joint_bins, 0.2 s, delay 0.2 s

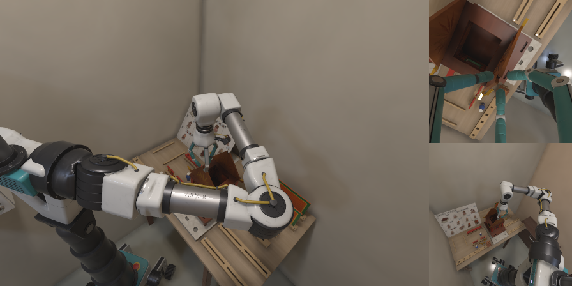R joints 62 86 -53 123 -88 98 67, 346 -358 352, 3 -1 -100, -86 52 -3, 24, tips 0 -19 200, 16 9 199, -16 9 200. Torso joints 509. Base. Camera -206 -522 1037, 70 16 -69, 29 -96 7

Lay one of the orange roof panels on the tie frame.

123 139 126 111 127 119 102 44 128 128 128 128 128 128 128 128 128 128 128 128 128
